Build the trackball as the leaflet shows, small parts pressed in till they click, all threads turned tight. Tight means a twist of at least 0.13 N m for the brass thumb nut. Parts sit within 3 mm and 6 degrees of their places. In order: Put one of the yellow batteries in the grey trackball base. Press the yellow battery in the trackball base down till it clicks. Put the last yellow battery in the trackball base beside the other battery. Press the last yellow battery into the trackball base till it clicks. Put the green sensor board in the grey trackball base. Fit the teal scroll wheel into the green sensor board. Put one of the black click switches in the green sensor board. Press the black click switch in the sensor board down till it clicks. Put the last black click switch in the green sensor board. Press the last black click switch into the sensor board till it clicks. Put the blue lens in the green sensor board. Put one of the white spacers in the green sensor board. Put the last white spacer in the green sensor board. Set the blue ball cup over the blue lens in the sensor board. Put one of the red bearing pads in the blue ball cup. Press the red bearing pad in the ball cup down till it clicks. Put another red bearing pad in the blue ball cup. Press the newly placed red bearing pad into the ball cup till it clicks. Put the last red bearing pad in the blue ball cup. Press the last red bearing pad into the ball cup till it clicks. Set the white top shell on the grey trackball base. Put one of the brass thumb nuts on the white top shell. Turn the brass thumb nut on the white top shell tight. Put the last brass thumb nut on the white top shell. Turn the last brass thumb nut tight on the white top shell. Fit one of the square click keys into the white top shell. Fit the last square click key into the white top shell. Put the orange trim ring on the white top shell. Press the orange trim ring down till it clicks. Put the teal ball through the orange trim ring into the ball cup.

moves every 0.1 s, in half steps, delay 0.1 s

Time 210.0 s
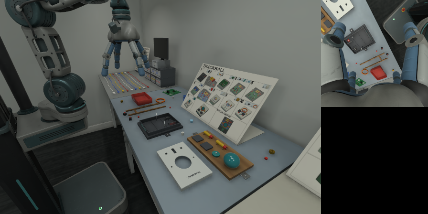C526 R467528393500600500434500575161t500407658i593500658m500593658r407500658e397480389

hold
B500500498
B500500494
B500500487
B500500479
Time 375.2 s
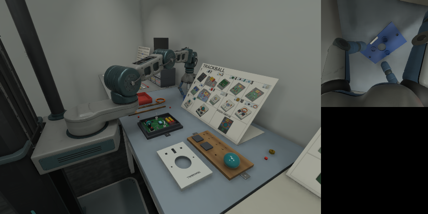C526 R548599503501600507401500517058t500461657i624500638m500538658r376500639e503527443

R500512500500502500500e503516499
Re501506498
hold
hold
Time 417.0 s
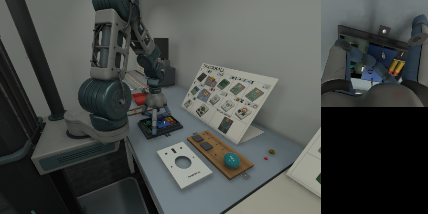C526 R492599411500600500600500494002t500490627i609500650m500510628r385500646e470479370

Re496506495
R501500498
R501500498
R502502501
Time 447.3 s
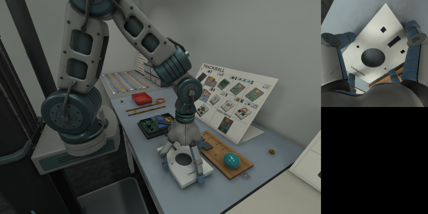C526 R517598346500600499589500545119t500432657i597500656m500569657r402500656e469479339

R485470542500470500500
R478476568500450500500
R472476587500436500500
R467472598499428502500
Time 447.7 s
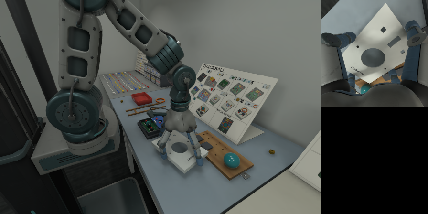C526 R513591356501600499574500567119t500432657i597500656m500569657r402500656e463477341

R466472602499426502500
R466474604500424500500
R466474604500424500500
R466474604499426502500
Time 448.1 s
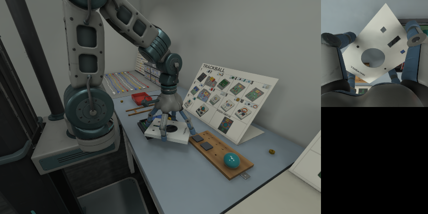C526 R505586378501600499526501596119t500432657i597500655m500569657r402500656e459475346

R466474602499426502500
R467476598502428501500
R473488581502438501500
R481504562502450501500
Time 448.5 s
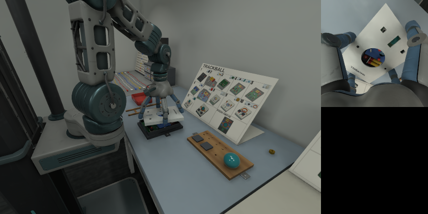C526 R498580399501600500473501596119t500432657i597500655m500569657r402500656e460475352

R487524538500472500500
R493534517500490500500
R499524506
hold
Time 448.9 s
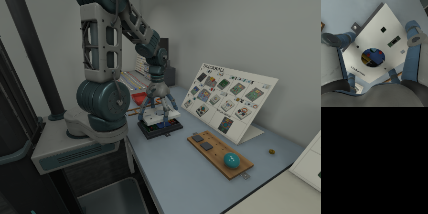C526 R496586407501600499455501589119t500432657i597500655m500569657r402500656e464475359

hold
hold
R499506497502502501500
R499512497504502502500
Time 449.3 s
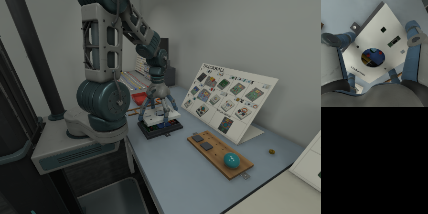C526 R496586407501600500455501590119t500432657i597500655m500569657r402500656e465475360

R501510498
hold
R501500503
R499500502e495506497
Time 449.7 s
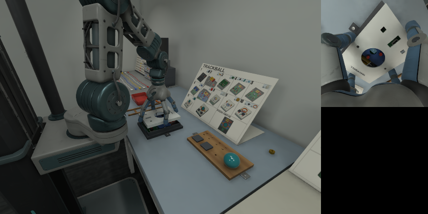C526 R496588406500600501456499590119t500432657i597500655m500569657r402500656e465476360

R498502499
hold
R498502499
R499502497
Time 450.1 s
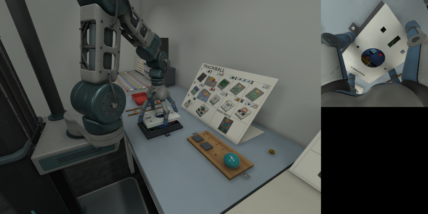C526 R496588406500600501456499590119t500432657i597500656m500569657r402500656e465476360

R499502497
R502504496500502500500
hold
R503504499
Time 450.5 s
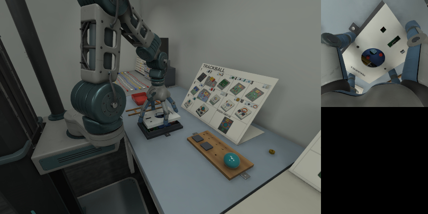C526 R496588406501600501456499590119t500432657i597500656m500570657r402500656e465476360

R500502500
hold
R498500499
hold
hold
